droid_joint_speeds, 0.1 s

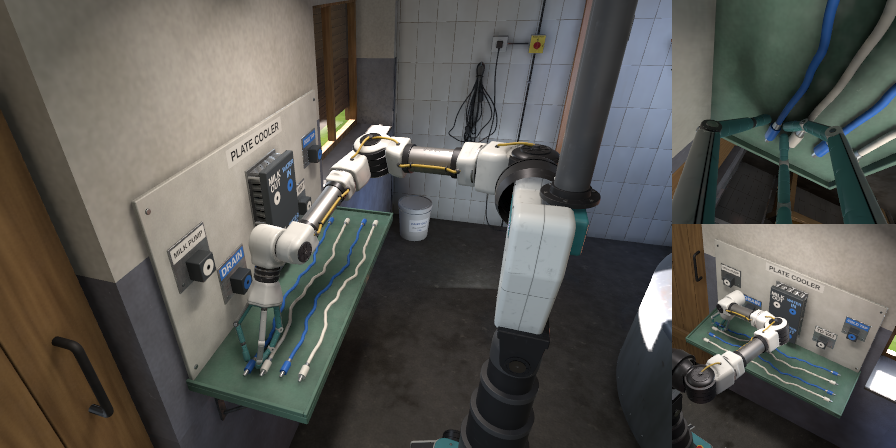R joints 90 15 -107 96 90 -50 -102, 559 161 12, 1 40 -92, -100 -3 -2, 20, tips 0 -29 200, 4 2 199, -13 8 199. Torso joints 373. Base. Camera 99 709 782, 35 -79 -50, -92 -38 -4

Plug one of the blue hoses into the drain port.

[0.00, 0.00, 0.00, 0.00, 0.00, 0.00, 0.00, 0.87, 0.000, 0.000, 0.000, 0.026, 0.020, 0.011, 0.000, 0.000, 0.000, 0.000, 0.000, 0.000, 0.00]
